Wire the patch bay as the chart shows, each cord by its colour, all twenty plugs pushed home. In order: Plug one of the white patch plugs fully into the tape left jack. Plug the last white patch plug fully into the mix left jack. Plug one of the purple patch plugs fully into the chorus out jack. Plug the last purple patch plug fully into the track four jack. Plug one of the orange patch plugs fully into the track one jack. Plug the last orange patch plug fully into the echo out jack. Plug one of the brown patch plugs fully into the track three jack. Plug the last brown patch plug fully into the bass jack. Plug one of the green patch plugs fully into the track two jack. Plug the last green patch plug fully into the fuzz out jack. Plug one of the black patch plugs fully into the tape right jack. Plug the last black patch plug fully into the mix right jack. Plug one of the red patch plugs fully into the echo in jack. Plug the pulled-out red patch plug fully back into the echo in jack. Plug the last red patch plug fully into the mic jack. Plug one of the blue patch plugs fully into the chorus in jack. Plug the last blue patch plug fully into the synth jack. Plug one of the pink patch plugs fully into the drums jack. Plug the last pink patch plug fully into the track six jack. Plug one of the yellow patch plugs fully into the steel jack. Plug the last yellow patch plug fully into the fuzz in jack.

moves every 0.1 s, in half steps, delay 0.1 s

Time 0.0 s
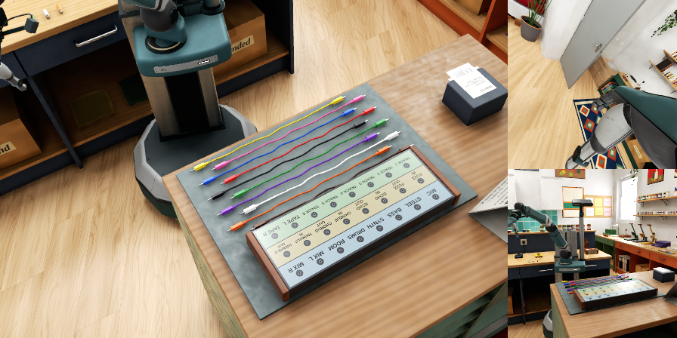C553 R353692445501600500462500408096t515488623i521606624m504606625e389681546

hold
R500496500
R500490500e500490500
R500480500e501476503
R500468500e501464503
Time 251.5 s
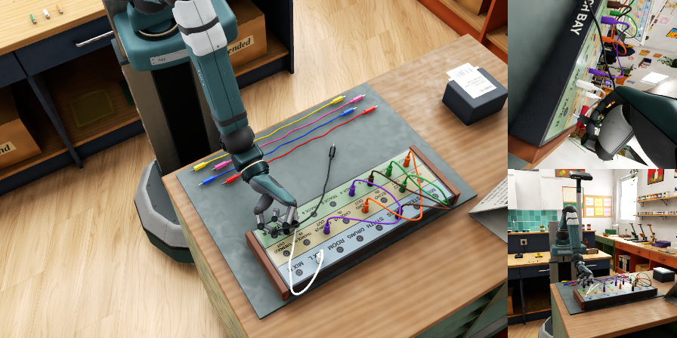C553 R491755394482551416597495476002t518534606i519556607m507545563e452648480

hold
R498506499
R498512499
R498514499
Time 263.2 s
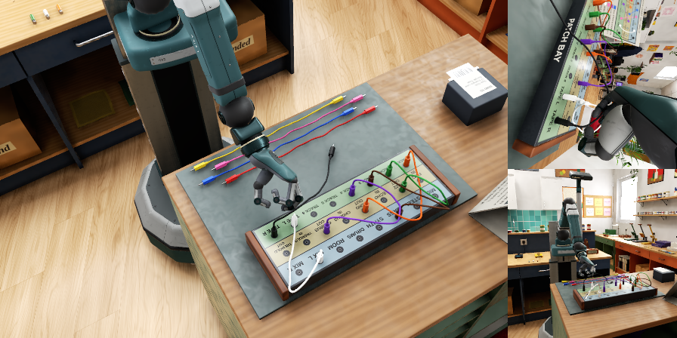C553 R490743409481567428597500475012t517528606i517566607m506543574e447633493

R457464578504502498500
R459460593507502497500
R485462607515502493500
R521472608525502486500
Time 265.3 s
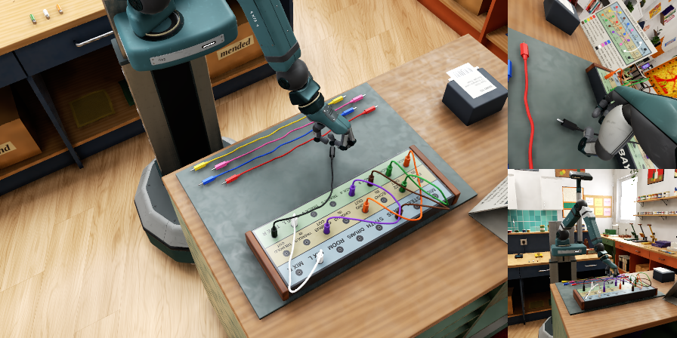C553 R529766463494599487590500457012t517528606i517566607m506543574e468638505

R504546512500498500500
R504554508
R502544501
R498534499
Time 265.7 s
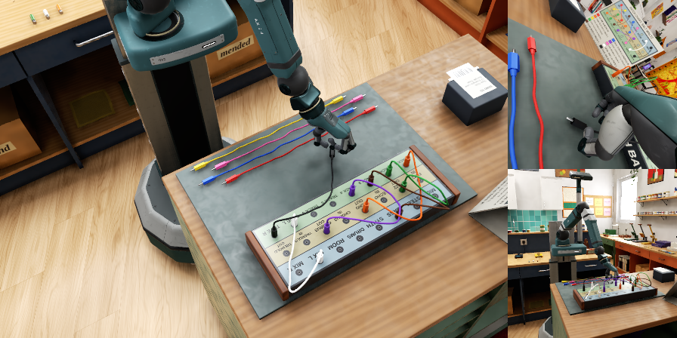C553 R530775464494599488591501458013t517527606i517567608m506543575e473644503

R498524499
R500514500
R500508500
hold
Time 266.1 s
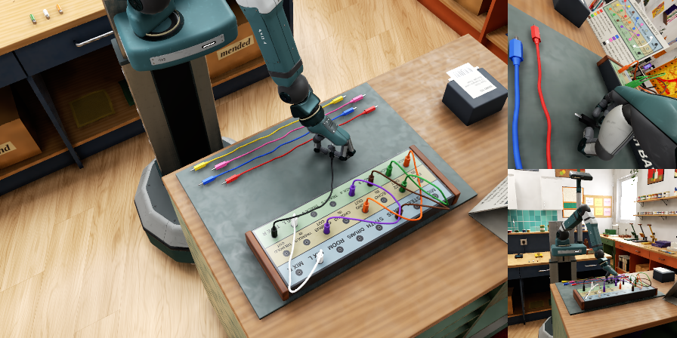C553 R530779464494599487591500458013t517527606i517567607m506543575e475647501

hold
Rt500505500i500496500
hold
Ri500496500
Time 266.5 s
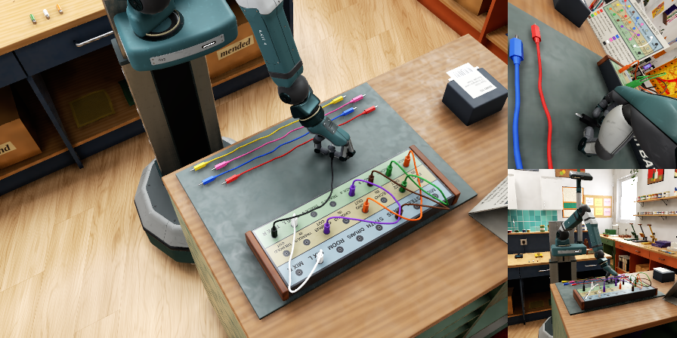C553 R530779464494599487591500458008t517531606i518564607m506543575e475647501

Ri500496501
Rt500501500i500496501
Rt500501500i500496500
R497502500t500503500i500495500
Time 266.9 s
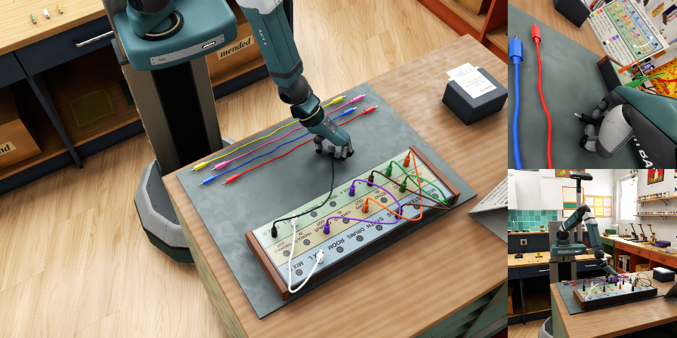C553 R530779464494599487591500458005t517532606i518561608m506543575e475647501

Rt500500499i500498499m500500499
Rt501504497i501495497m500500497
R500502500t501508495i501492495
Rt501509496m500500497
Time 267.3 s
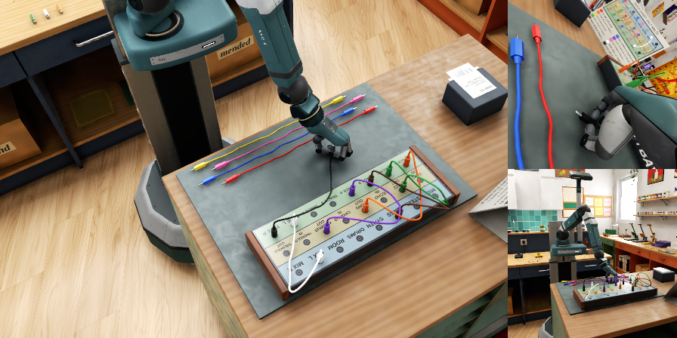C553 R530780464494599487591500458002t518534605i519558606m507543572e475647501

Rt501510496i502492497m500500497
Rm500500497
Ri502491496m500500497
Ri501490496m500500497
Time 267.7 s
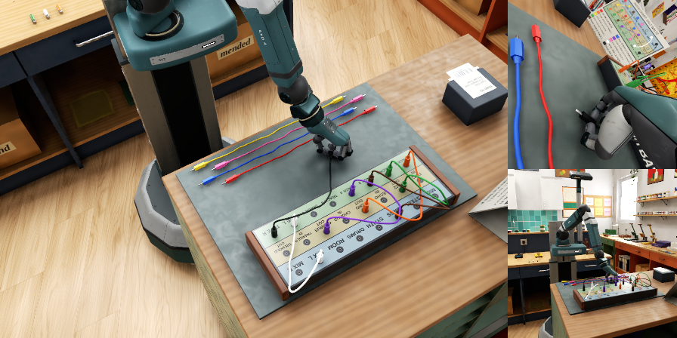C553 R530779464494599487591500458000t518535605i520558607m507543569e475647501

R500496500t501509496m500500497
R498490499
R498478499m500500497
R500470500
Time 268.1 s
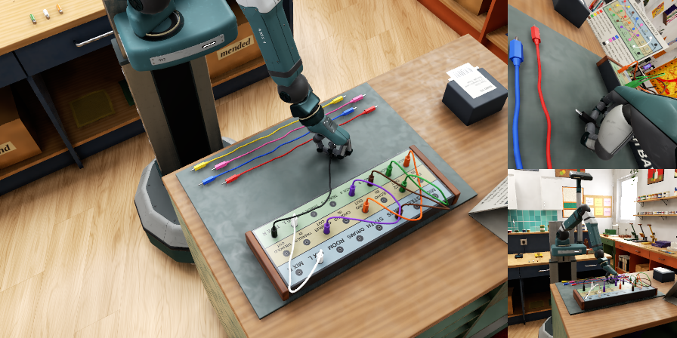C553 R530777464494599487591500458000t518535606i519557608m507543565e474645502

R500478500
Rm500501499
hold
hold
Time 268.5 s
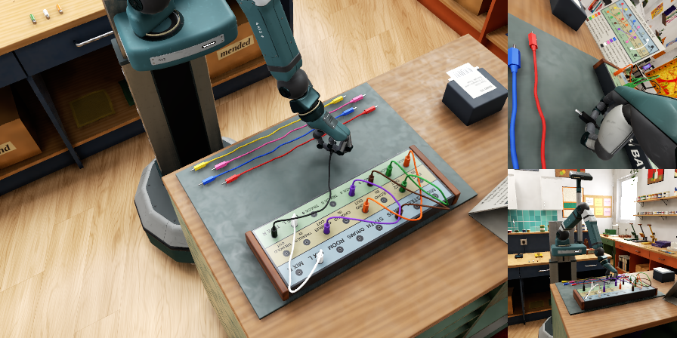C553 R530774464494599487591500458001t518535606i519557608m507544563e473643503

R500470500498498499500
R500436500494494498500
R499406502491492499500
R494390501488490499500
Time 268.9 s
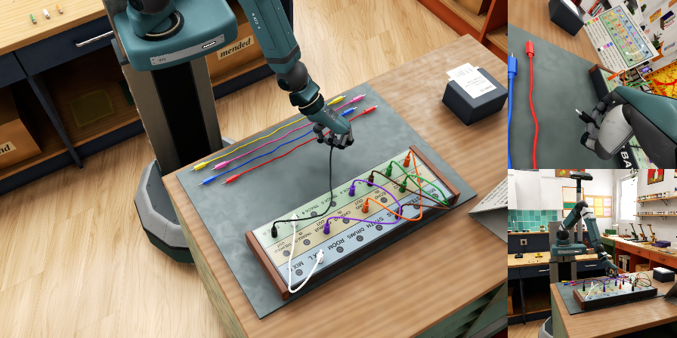C553 R530760464496598482592497462001t518535606i519557608m507544563e467636507

R478384489483488500500
R456390476476488500500
R428412459468488500500
R406438443462490502500
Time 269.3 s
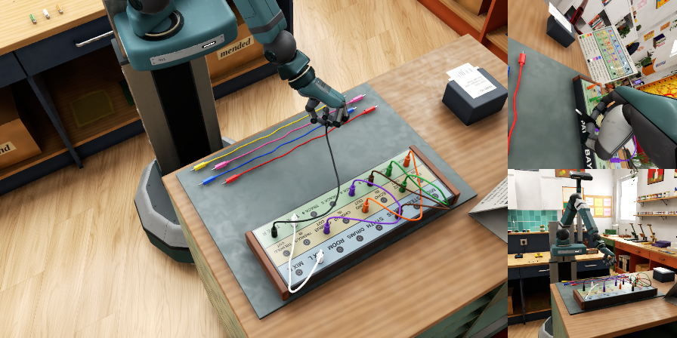C553 R521740459498594467595491471001t518535606i519557608m507544563e451622515

R392464434459494506500
R388480430458498507500
R385492426456500510500
R387498420456502513500
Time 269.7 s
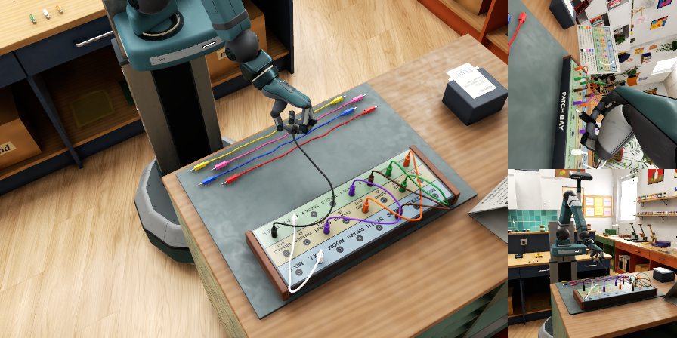C553 R499734445496580440596487477001t518535606i519557608m507544563e442619515

R402504406458504517500
R422508391461506517500
R457512377468506514500
R492516369476504513500
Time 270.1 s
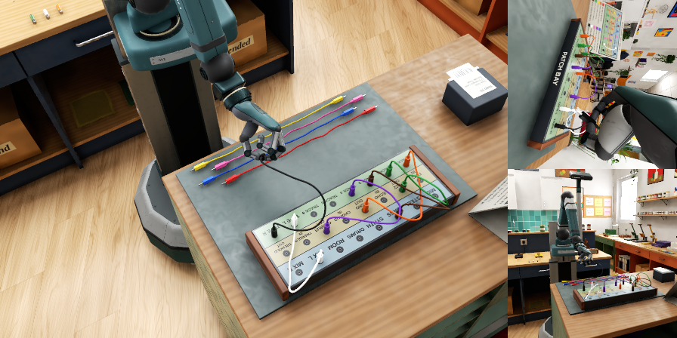C553 R484734423486560421597492477001t518535606i519557608m507544563e442624504

R525518371484502508500
R551520377492500504500
R563522380496500502500
R564526381496498502500
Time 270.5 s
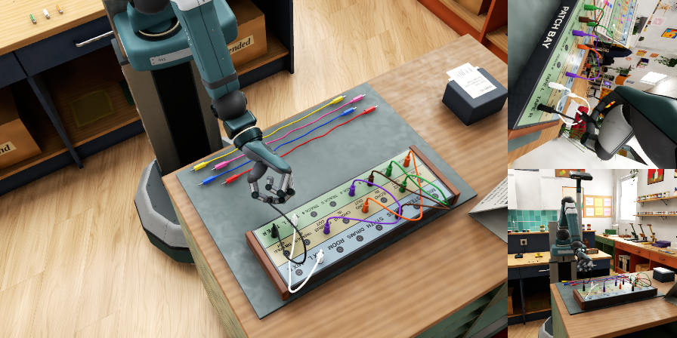C553 R493738397483554417597494477001t518535606i519557608m507544563e448636489

R564534386
R560542391497500500500
R543556411
R523566436498502499500
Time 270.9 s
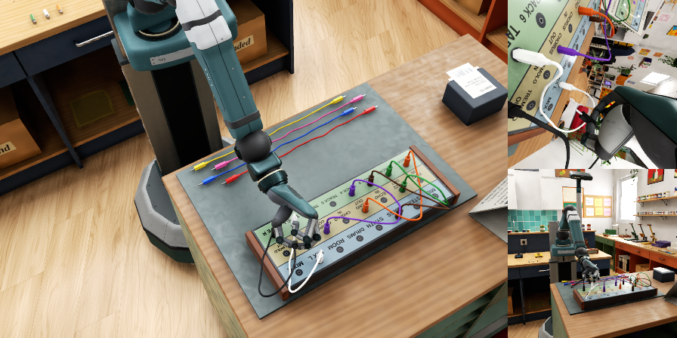C553 R503746374483552416597495477001t518535606i519557608m507544563e454654477

R510564461
R503552478t500511495i501489494m500501499
R501530491
hold
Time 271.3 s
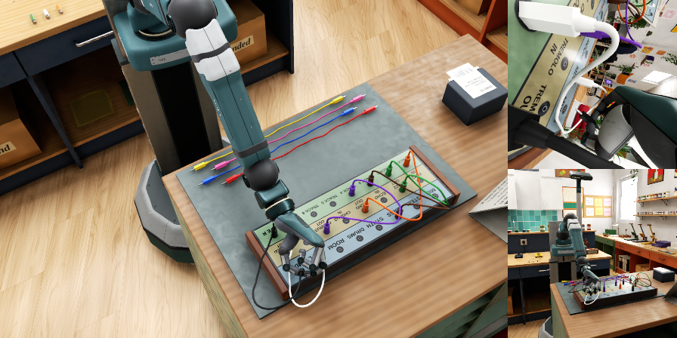C553 R504756368482552416597495476001t518535606i518557608m507545562e456664472

R502502501500500500500
hold
hold
hold
hold
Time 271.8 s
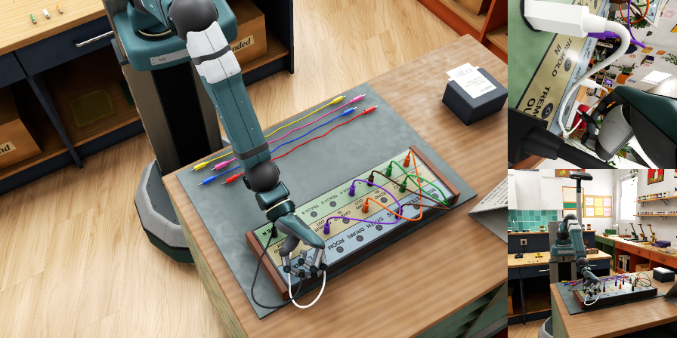C553 R504756368482552416597495476001t518535606i518557608m507545562e456665472

hold
R488506499499504494500
R480510501497506490500
R486510500496504492500
R496510499
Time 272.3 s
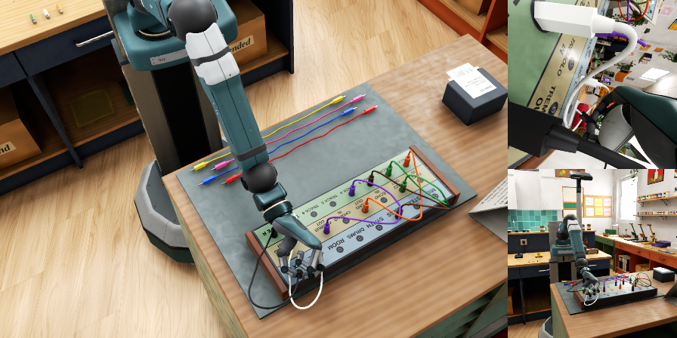C553 R502757368482551416596490474001t518535606i518557608m507545562e455665471

R500510500
R500508500
R499508502
hold
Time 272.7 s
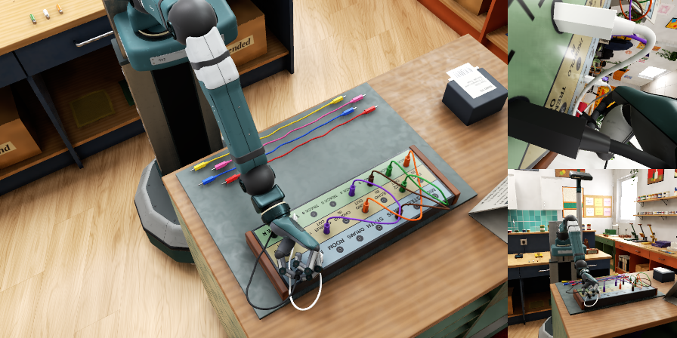C553 R502759368482551416596489473001t518535606i518557608m507545562e455667471

hold
R500504500
hold
hold
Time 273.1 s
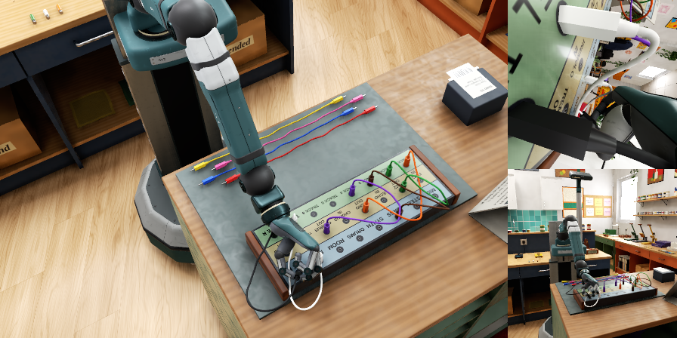C553 R502759368482551416596489473001t518535606i518557608m507545562e455667471

hold
hold
R499502504504500501500
R500502507508502499500
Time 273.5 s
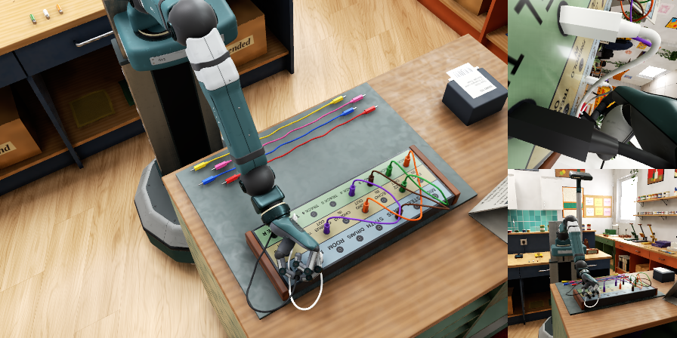C553 R502760369482552417596489473001t517535606i518557608m507545562e455666471

R501500513512502496500
R501498516512502496500
R503500517512502496500
R503502520512502496500
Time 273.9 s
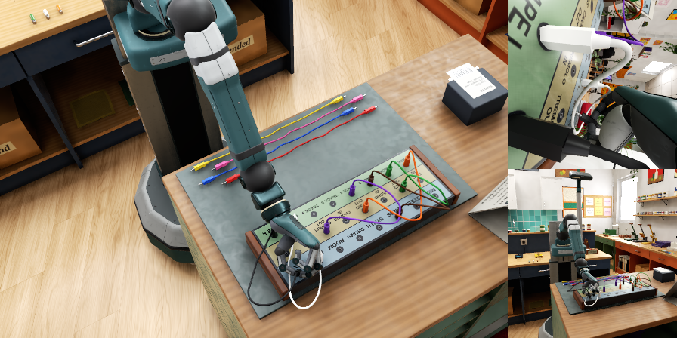C553 R502759371482560422595489470000t516536606i518557608m507545562e455664472

R505504521514502498500
R507508522512502496500
R507510517
R505510513
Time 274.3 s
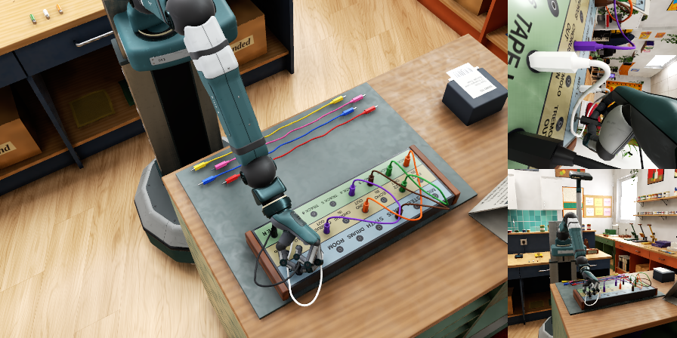C553 R503760374482566427594488467000t515536606i518557608m507545562e455662473

R501510506
R500510500
hold
hold
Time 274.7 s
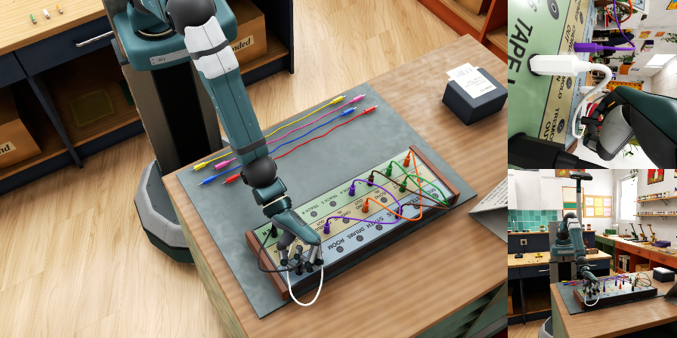C553 R503760374482566427594488467000t515536606i519557608m507545562e455662473

R499510504500498503500
hold
R500506503
hold
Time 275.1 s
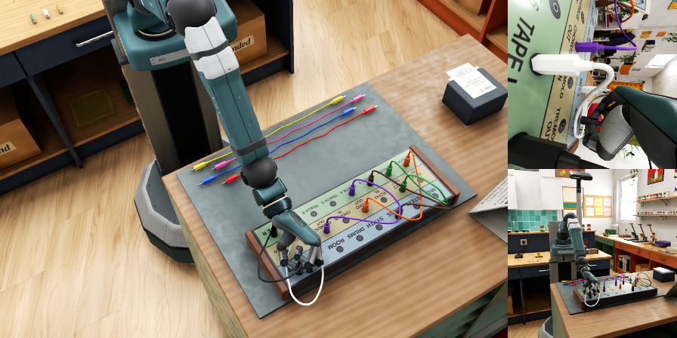C553 R503761374482567428594489467000t515536606i519557608m507545562e455662473

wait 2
R500502503
R500498503t503507496i501493496m500499503
R500496503t502501499i500501499m500499506
R500492503500498503500t502496501i499506500m500499509
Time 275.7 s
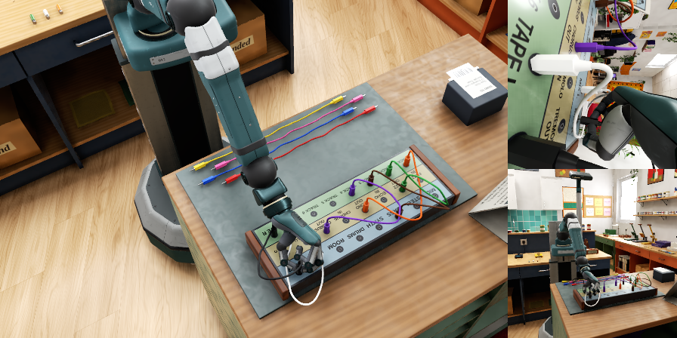C553 R503760374482567428594489467001t516535606i518557608m507545564e455662473

R502484501502494511500t501495501i499506500m500499508
R501476498505490521500t501495501i499505500m500500506
R503478500504492515500t501498500m499500504
R503484500t500500499i500501500m499500503
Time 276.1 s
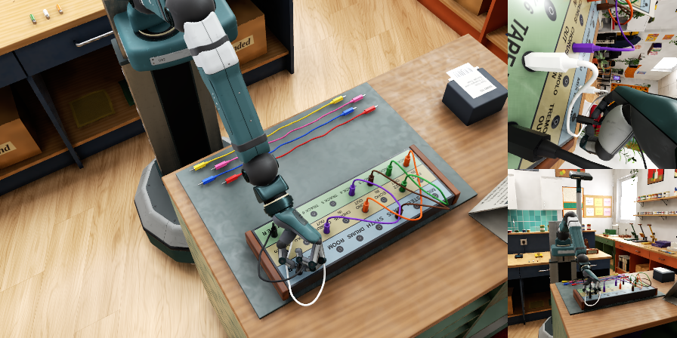C553 R503757374479567428596499471008t518530607i518564608m507544573e455659474

Ri500499500
Rm501500500
Rm500500499
hold
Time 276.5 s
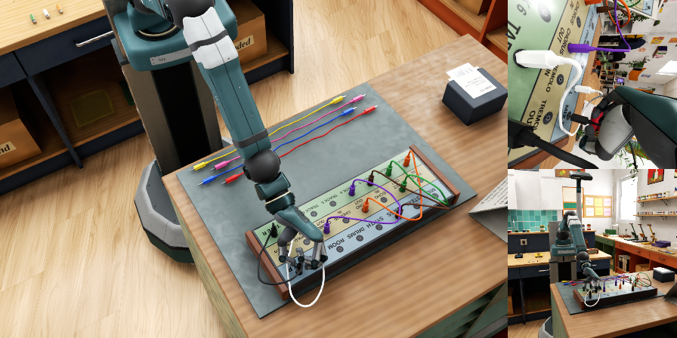C553 R503756374479567429596500471008t517531606i518564608m506543575e455658474

hold
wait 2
Rt500505500i500495500
R498500499
Ri501495500
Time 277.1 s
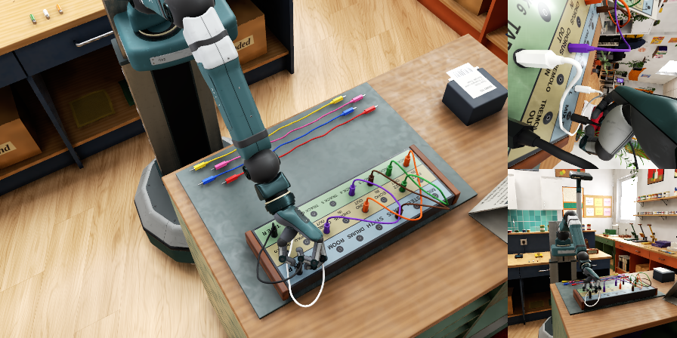C553 R503756374479567429596500471003t517534606i518560608m506543574e455658474

R500502500i501495500
R500504500t500501500i501495500
R500504500t500501500i500495500
R498506499t500502500i500495499
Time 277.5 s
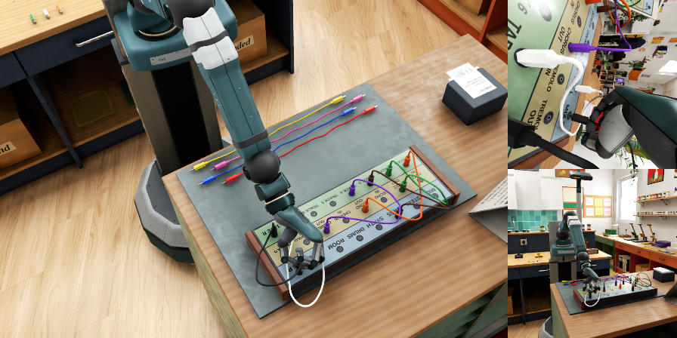C553 R503756374479567428596500471000t517536606i519556608m506543574e455659474

Rt500499500i500499499
Rt501508495i502491494m500501499
Rt503517490i504484489m500500497
Rt504522485i505479485
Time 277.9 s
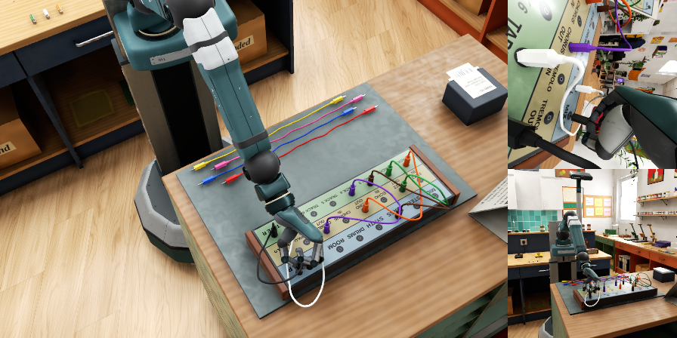C553 R503756374479567428596500471000t517537606i519554607m506543572e455659474

Rm500500497
Rt503522485i505479484m500500497
Rt503523485m500500497
Ri505478483m500500497
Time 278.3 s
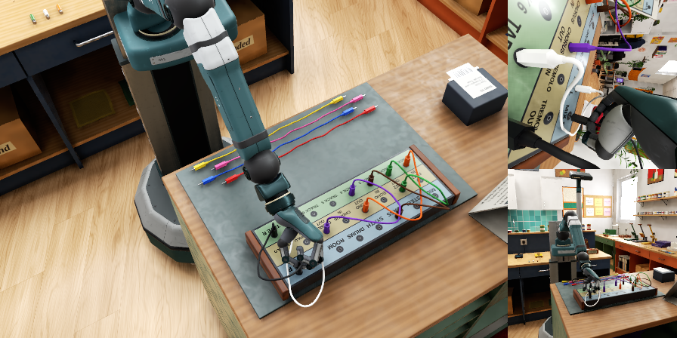C553 R503756374479567428596499471000t517537606i519553608m506543569e455659474

hold
R499506502t504523484m500500497
R498506503
R498508506m500500497
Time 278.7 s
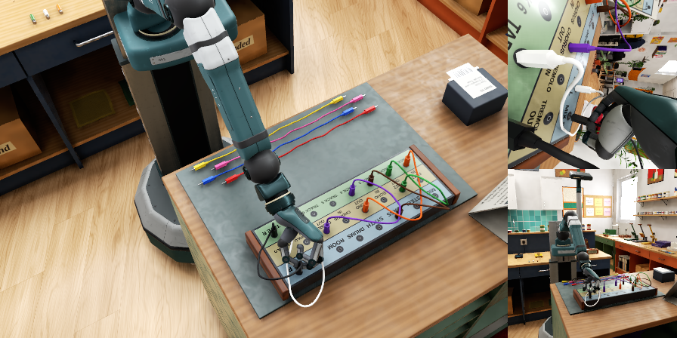C553 R503756374479567428596499471000t517537606i519554608m506543565e455659474

R499510504
R499512502
R497516500t504523483m500502499
R497518500
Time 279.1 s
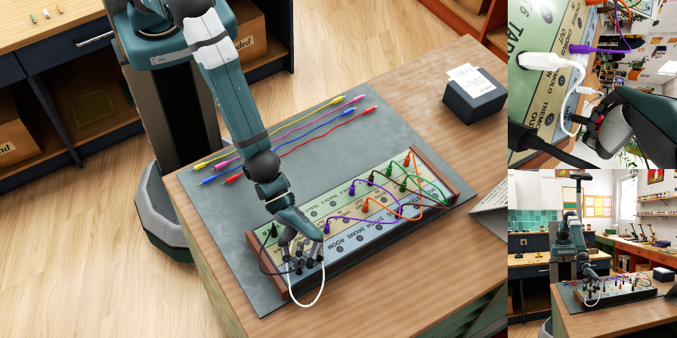C553 R503756374479566428596499471000t517537606i519554609m506543563e455659474

R496522502
R494524501
R494526501
R496524499
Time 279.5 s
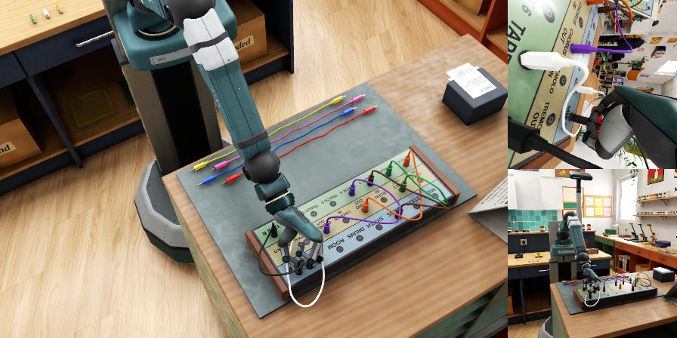C553 R503758374479566428596499471000t518538606i519554609m506545563e455660474

hold
R497518500
R499510502
R500500503
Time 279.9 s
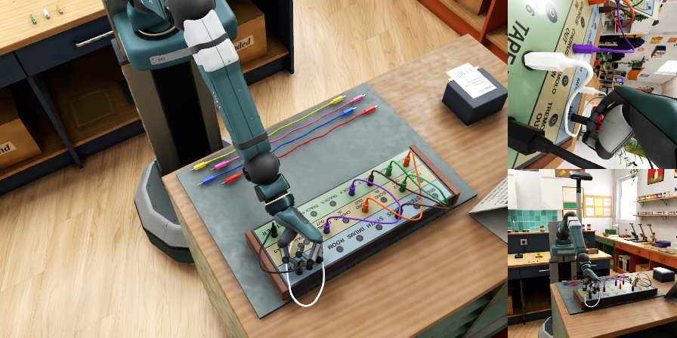C553 R503758374479566428596499471000t518538606i519554609m506545563e455660474

R499498502
hold
Rt503521485i505478483
Rt503522485i506478482
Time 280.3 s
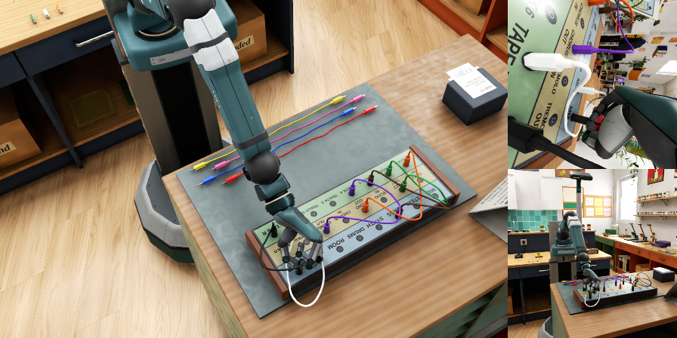C553 R503757375479567429596500471000t518538606i519554609m506545563e455659474

Rt503523484i506477481
hold
Rt502515491i504486488m500499503
Rt500501497i501502496m500497505
Rt499491500i499512499m500500507
Rt499489500i499514499m500500505
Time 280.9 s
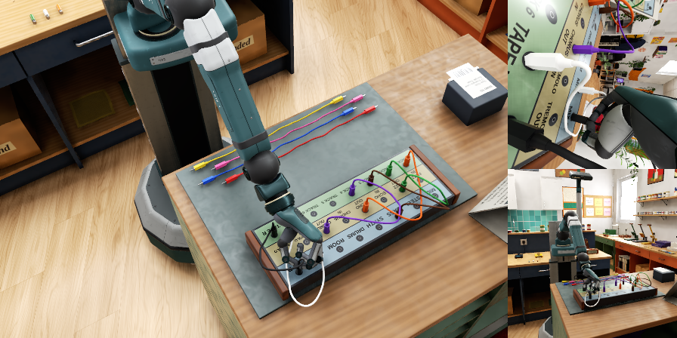C553 R503758375479567429596500471000t518538605i519555607m506543566e455659474

Rt499488502i498513501m500500503
Rt499495501i498509500m500500505
Rt500499500
Ri500499500
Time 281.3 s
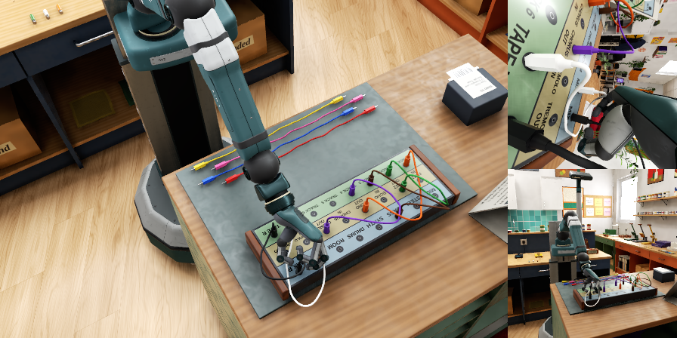C553 R503757375479567429596500471016t517526607i517571608m506543572e455659474

R500498500i500496500m500500502
hold
R502496501i500498500
R501492506i500499500
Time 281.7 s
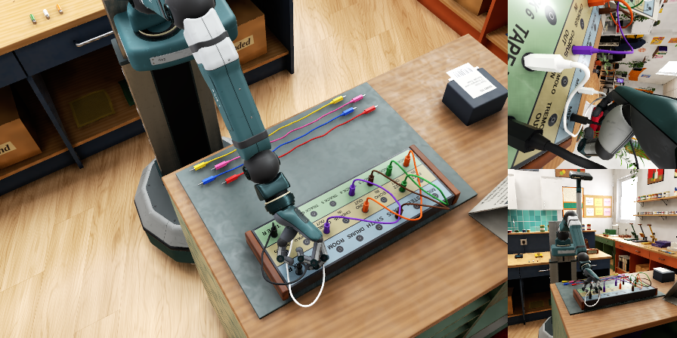C553 R503757375479567429596500471014t517527606i517568608m506543574e455659474

R502482514500498500500
R507468522
R508448527500496500500
R504436532
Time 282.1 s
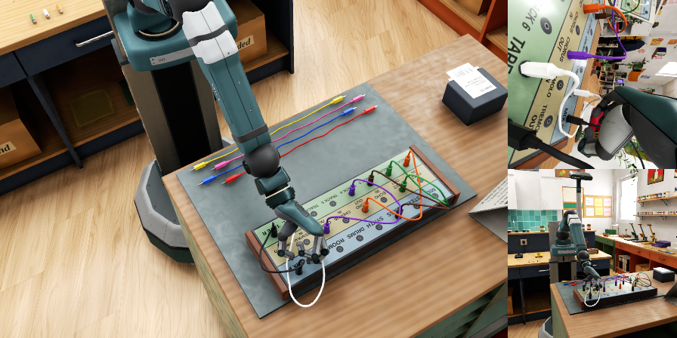C553 R505750379480567428596500473013t517527606i517567608m506543575e454652478

R487450547
R469472564503500500500
R454480583m500500499
R445476598504502498500
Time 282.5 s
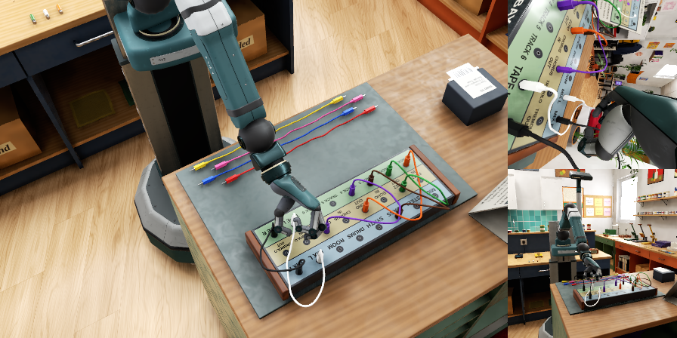C553 R501743390481567428596499474013t517527606i517567608m506543575e450640487

R438472613
R436472619505502496500
R444474624507504493500
R464478627513504489500
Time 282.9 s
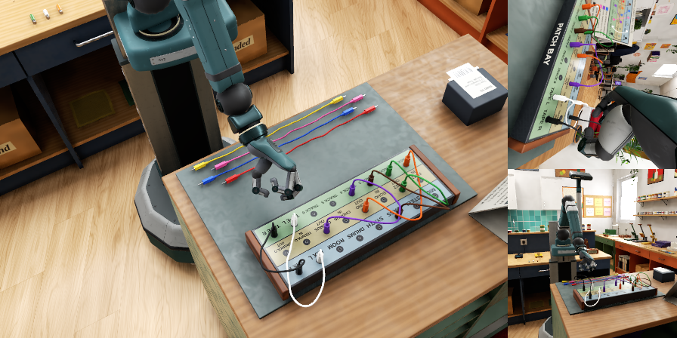C553 R489737414482569430596497472013t517527606i517567608m506543574e442625501

R503484624521504481500
R539490621528506474500
R568496612536508469500
R585498604541508470500
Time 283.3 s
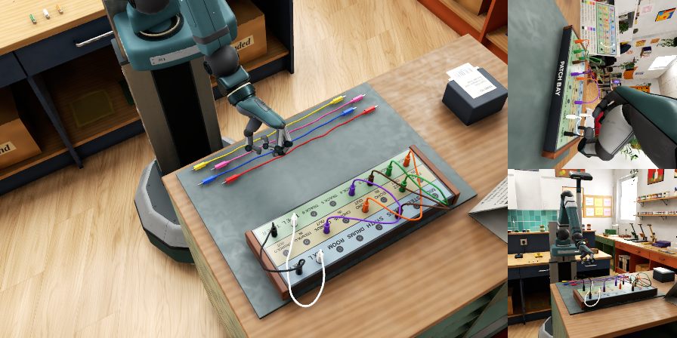C553 R493734443493583445593485467013t517527606i517567608m506543574e439618515

R597502598542508471500
R604504595544510472500
R610506595546512473500
R610508595545512475500
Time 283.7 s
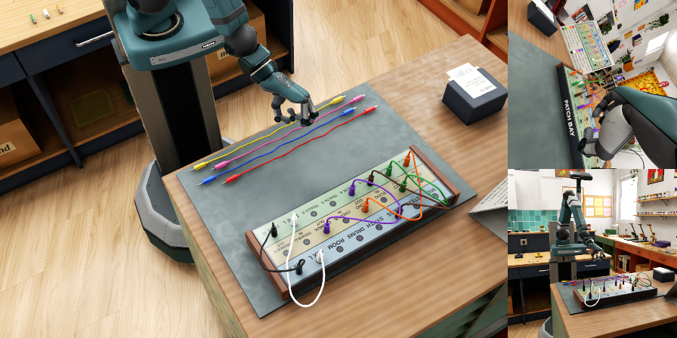C553 R514735463508596473587480454013t517527606i517567608m506543574e444618520

R610512595545514478500
R610518595545516481500
R610528595548518485500
R606540589545520488500
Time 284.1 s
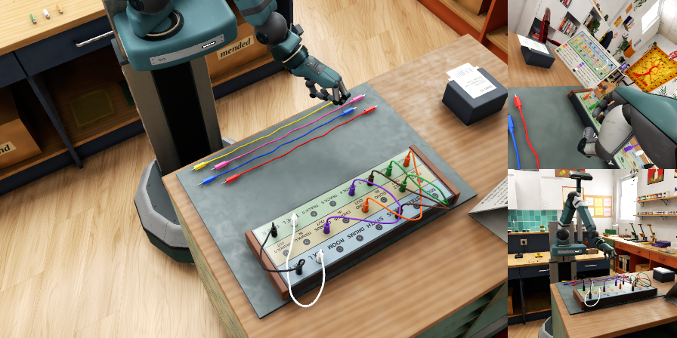C553 R533738480519598499579484441013t517527606i517567608m506543574e455622521

R593562580541520490500
R576584566535518493500
R546598540522514493500
R517596517511510495500
